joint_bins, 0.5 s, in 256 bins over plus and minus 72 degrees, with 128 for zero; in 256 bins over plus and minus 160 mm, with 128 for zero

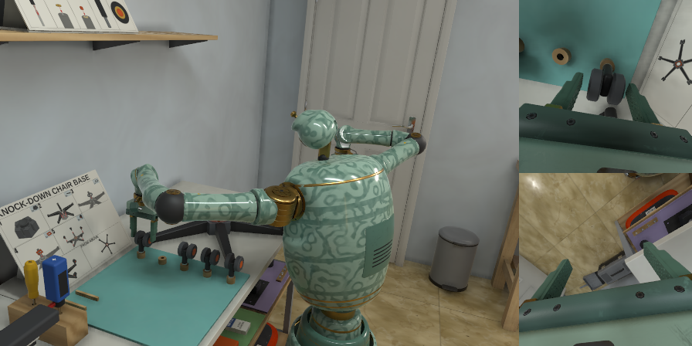R joints 61 113 -37 133 142 -105 61, 328 -428 161, 0 -1 -100, 0 100 -1, 110. L joints 117 68 -104 92 127 -110 -8, 528 448 86, -3 7 -100, 92 39 0, 66. Torso joints 189. Base. Camera -636 1159 791, 64 -70 -32, -72 -69 7

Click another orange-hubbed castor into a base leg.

128 128 128 128 128 128 128 255 123 128 128 128 123 134 125 154 128 128 128 128
